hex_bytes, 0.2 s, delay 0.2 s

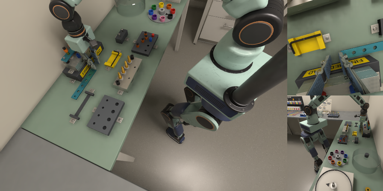R -270 543 449, -1 100 0, -38 0 -93, 26. Camera 1430, -5 90 44, 100 5 0

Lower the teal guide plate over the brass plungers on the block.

800800800800800800D24
